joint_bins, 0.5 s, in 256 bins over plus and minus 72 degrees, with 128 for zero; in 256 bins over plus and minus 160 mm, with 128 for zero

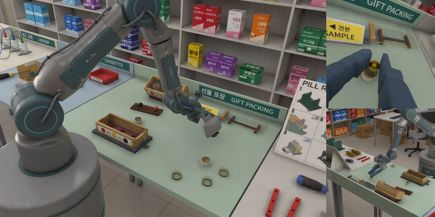R joints 32 46 118 0 -39 168, 593 -351 907, 69 -43 -58, -42 -89 17, 19. Torso joints 221. Base. Camera -410 -631 1574, 76 40 -52, 47 -88 2

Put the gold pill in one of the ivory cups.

128 131 128 128 124 128 98 128 128 128 128
